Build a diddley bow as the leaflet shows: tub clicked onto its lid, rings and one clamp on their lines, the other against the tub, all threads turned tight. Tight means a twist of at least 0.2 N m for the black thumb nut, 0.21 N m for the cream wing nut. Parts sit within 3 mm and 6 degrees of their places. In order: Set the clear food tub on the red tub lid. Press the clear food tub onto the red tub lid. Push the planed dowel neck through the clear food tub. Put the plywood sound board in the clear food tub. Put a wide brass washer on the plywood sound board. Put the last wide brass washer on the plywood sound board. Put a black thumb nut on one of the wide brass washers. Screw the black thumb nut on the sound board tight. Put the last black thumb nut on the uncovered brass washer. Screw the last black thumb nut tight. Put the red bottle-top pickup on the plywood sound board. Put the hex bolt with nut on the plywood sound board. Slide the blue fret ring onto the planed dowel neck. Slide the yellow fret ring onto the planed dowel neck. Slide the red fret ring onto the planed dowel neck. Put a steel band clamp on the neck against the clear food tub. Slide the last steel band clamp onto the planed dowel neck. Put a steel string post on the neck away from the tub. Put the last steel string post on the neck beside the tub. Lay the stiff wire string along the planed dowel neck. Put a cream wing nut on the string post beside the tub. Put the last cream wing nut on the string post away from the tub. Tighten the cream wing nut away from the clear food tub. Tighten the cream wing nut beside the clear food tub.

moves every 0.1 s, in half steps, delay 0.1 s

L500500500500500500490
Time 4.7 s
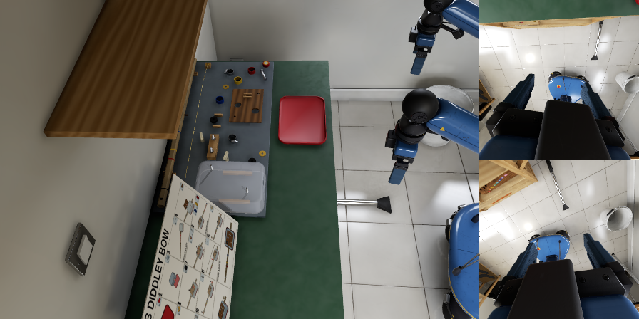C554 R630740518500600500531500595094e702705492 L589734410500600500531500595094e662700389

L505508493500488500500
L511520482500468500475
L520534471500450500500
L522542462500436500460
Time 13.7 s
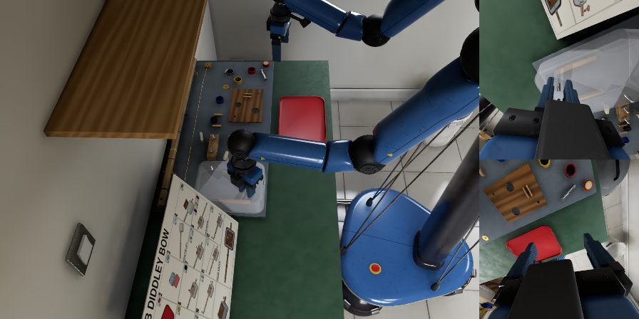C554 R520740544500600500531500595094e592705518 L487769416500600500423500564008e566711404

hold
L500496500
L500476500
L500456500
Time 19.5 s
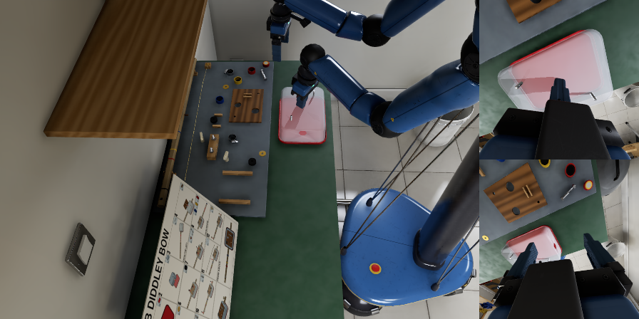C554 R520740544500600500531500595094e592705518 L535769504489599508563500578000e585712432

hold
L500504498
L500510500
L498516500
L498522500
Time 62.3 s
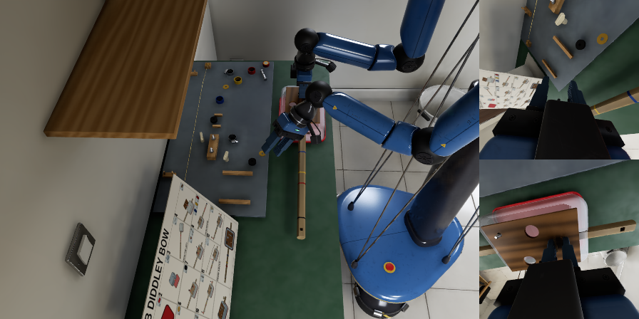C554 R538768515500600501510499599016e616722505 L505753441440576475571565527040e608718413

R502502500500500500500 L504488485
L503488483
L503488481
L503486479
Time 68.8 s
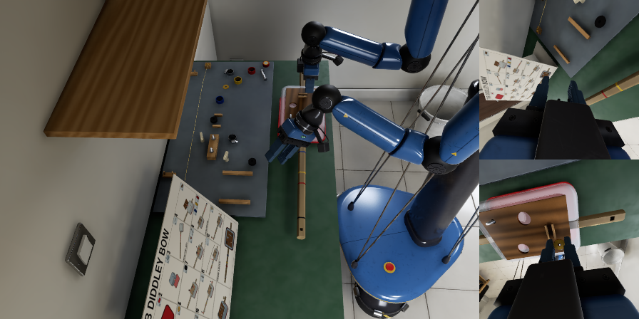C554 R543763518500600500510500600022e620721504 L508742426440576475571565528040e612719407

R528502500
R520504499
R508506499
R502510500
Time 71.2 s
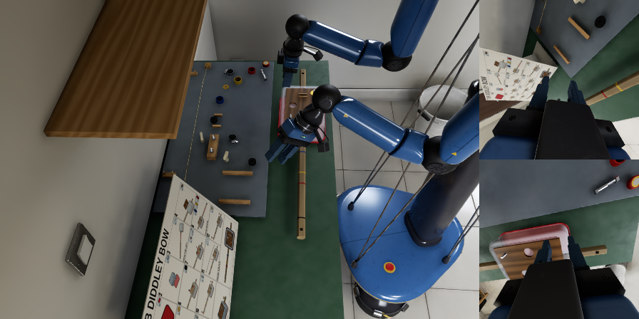C554 R518761529483599502510500600037e601721508 L508742426440576475571565527040e612719407

R387496540501500520500
R387496542503500520500
R385498542503500520500
R387498542503498520500
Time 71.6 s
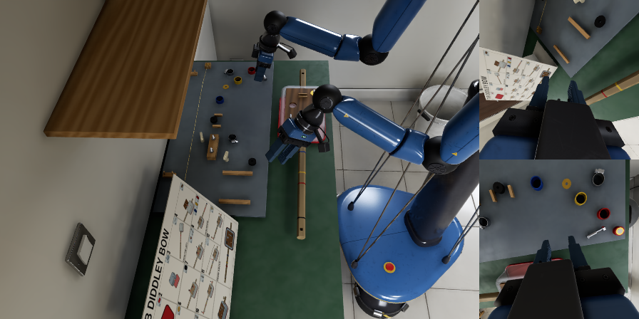C554 R492760538469595503510500600037e584716514 L508742426440576475571565528040e612719407

R389502540501498520503
R398520536501500520500
R414540532502500516500
R447556521502500510500
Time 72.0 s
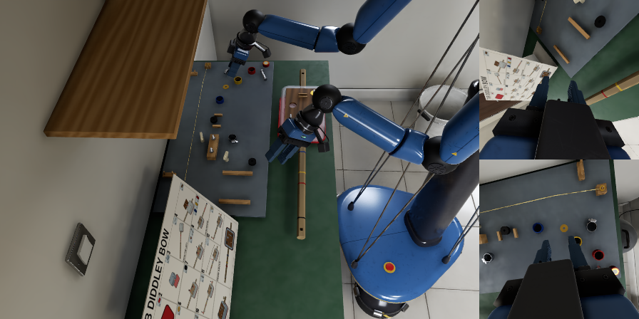C554 R469764547457590503509500600037e568709520 L508742426440576475571565527040e612719407

R475558508501500506500
R494538501
hold
R502500500
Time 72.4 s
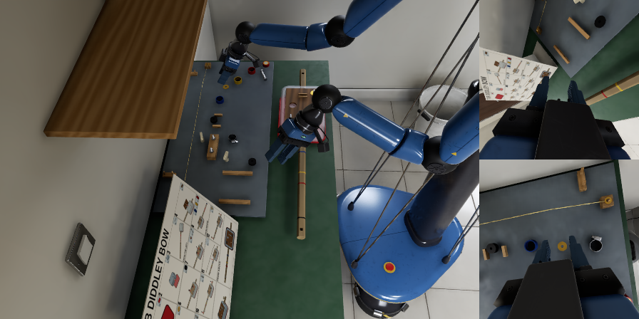C554 R463773549454589504509500600040e565706521 L508742426440576475571565527040e612719407

hold
hold
hold
R500520502500500500497
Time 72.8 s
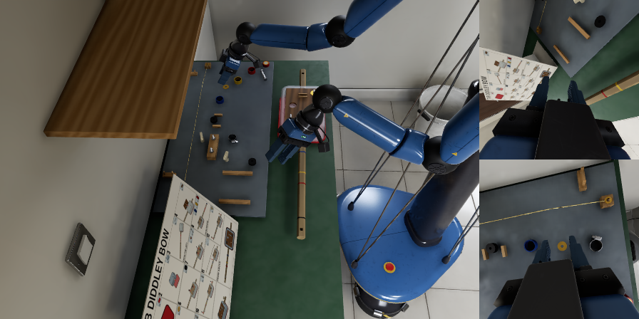C554 R463773549454588504509500600040e565706521 L508742426440576475571565528040e612719407

R501538504
R500536502500500502500
R502528502
R502524502
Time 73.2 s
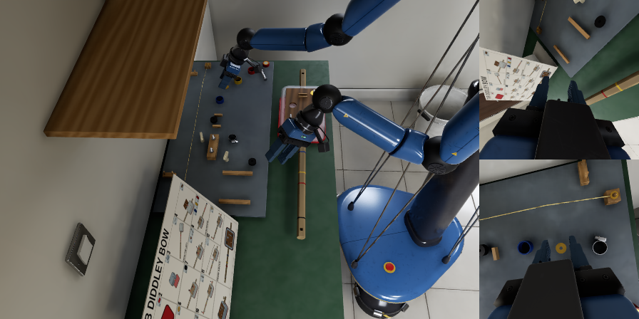C554 R464781549453588504509500600037e563705522 L508742426440576475571565528040e612719407

R500518500
R500510500
hold
R502504500500500498482
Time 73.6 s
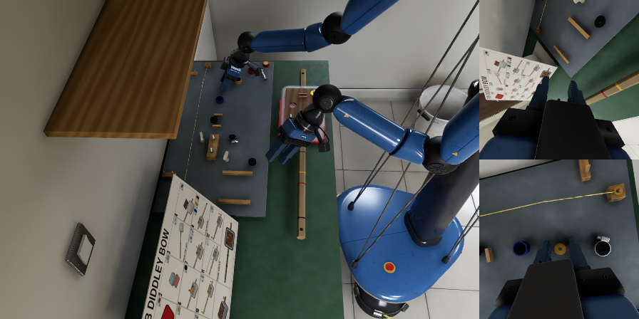C554 R463783549453588504509500600037e562704522 L508742426440576475571565528040e612719407

hold
R500504500500500500500
hold
R502496500
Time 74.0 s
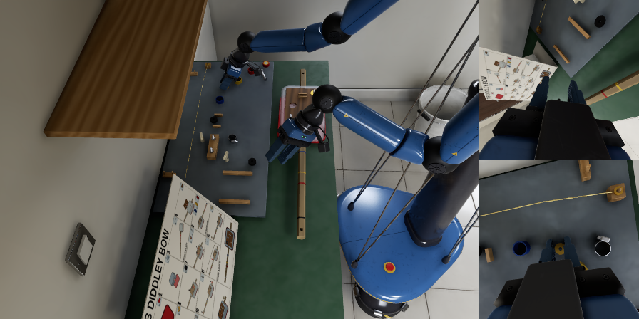C554 R463783549453588504509500600021e562704522 L508742426440576475571565528040e612719407

R502482500
R498470500
R500466500
R502472500
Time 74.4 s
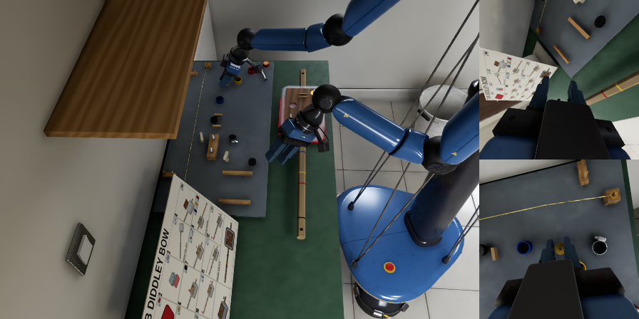C554 R463778549453588504509500600021e564706522 L508742426440576475571565527040e612719407

hold
R500496500
hold
hold
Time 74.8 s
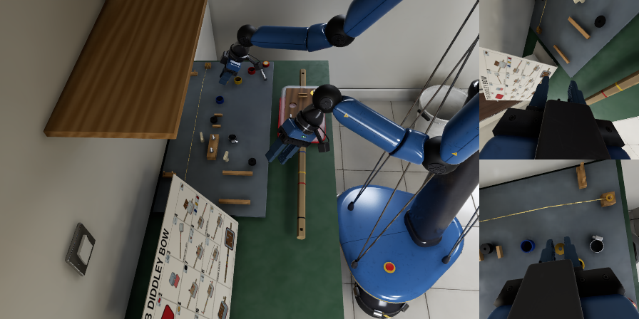C554 R464776549453588504509500600021e565706521 L508742426440576475571565528040e612719407

R519494479
R541488455
R562484433
R574480419
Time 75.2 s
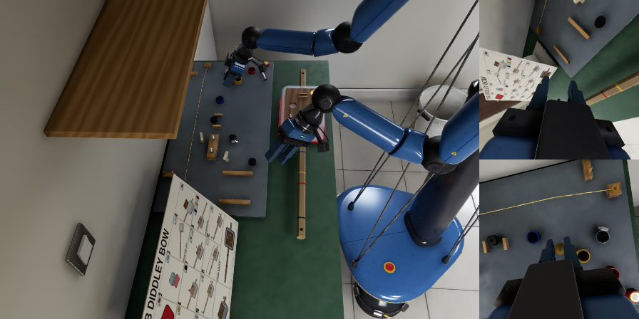C554 R471774541453588504509500600021e576713516 L507742426440576475571565527040e612719407

R581480412500502500500
R581480412
R580480415
R580480415
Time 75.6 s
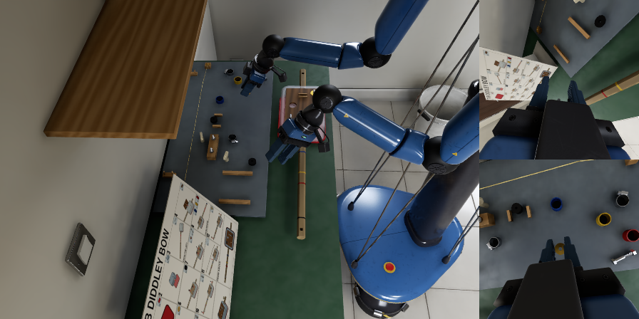C554 R489769522453588505510500600021e596720507 L508742426440576475571565528040e612719407

R579480413
R581480412
R581480412
R578480415
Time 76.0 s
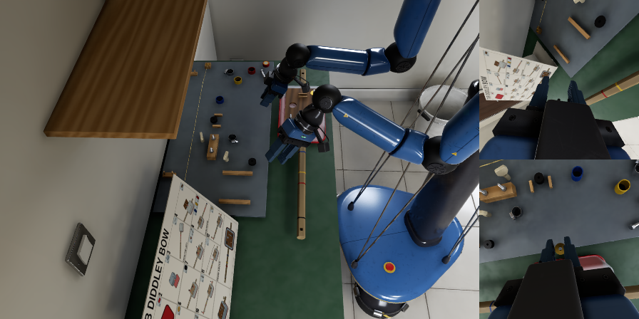C554 R507764503453588505510500600021e614722505 L508742426440576475571565528040e612719407

R566484429500500498500
R548490448
R526496472
R508498489
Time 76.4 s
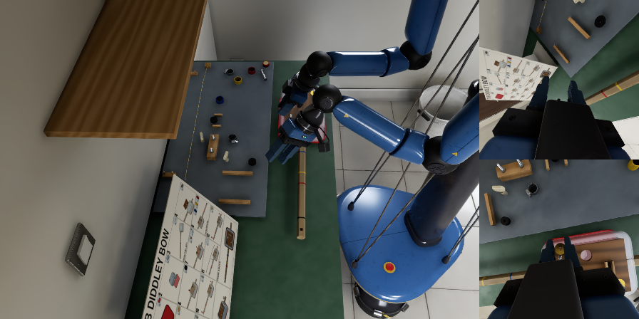C554 R518762491453588505510499600021e622721507 L508742426440576475571565528040e612719407

R500500498
hold
R502500500
R516500498498500500500
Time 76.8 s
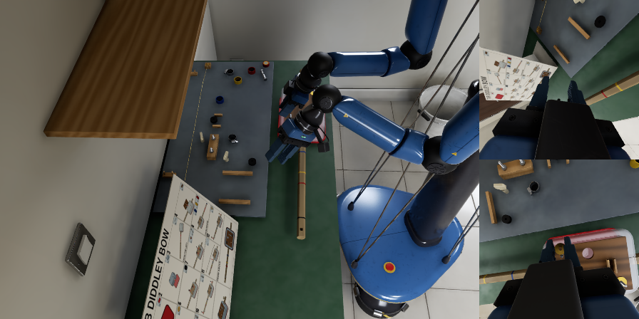C554 R518762491454588505510500600021e622721507 L508742426440576475571565528040e612719407

R530502495
R522504497
R508506499
R500512500
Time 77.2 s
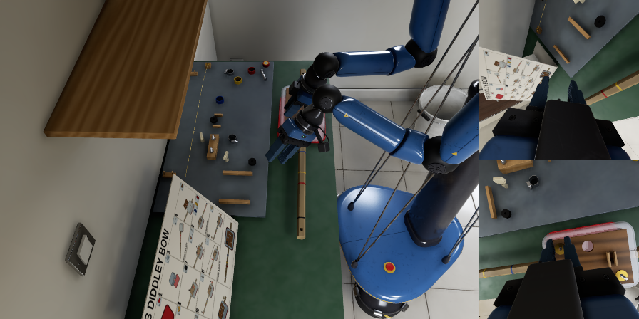C554 R522763490453588504510501600021e626721508 L508742426440576475571565528040e612719407

R498514500
R500510500500502500500
hold
hold
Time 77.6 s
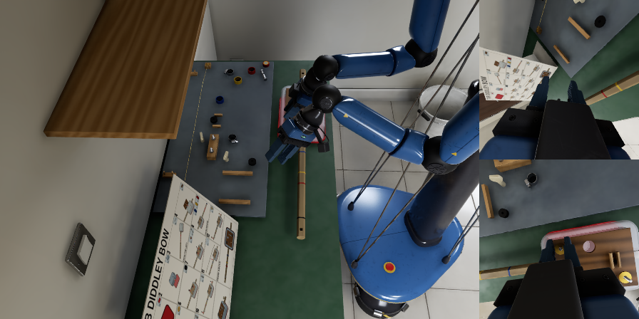C554 R522765490453588505511501599021e626721509 L508742426440576475571565528040e612719407

hold
R500506502500498500500 L502492488
R500514502502498500511 L502486473
R500512500 L504480461
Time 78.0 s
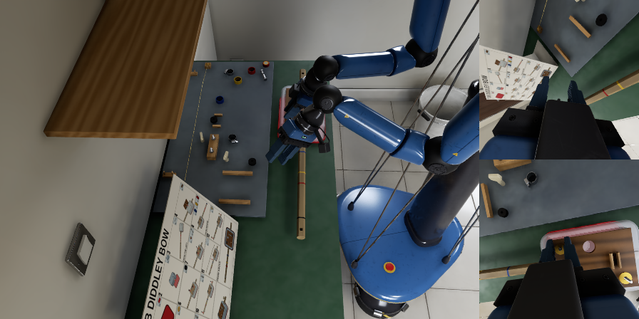C554 R522766490453588505510500600021e627721509 L508740423440576475571565528040e613720406

L505476453
L505472443
L506468438
L506466436
